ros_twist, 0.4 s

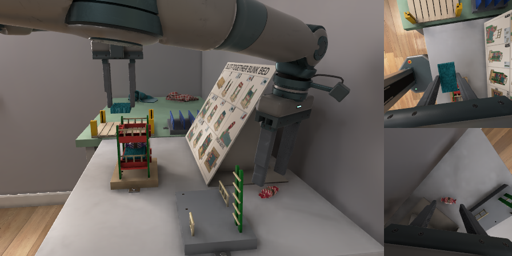R 762 -115 850, -10 14 -98, -80 -60 0, 72. L 440 171 960, 0 1 -100, 100 1 0, 49. Base. Camera 527 -668 1085, 13 96 -23, 99 -13 0

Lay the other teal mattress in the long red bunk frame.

right_twist: {linear: {x: 0.000, y: -0.001, z: 0.000}, angular: {x: 0.00, y: 0.00, z: 0.00}}
right_gripper: {position: 0.072}
left_twist: {linear: {x: 0.057, y: -0.187, z: 0.095}, angular: {x: 0.00, y: 0.00, z: 0.00}}
left_gripper: {position: 0.047}
cmd_vel: {linear: {x: 0.000, y: 0.000}, angular: {z: 0.000}}
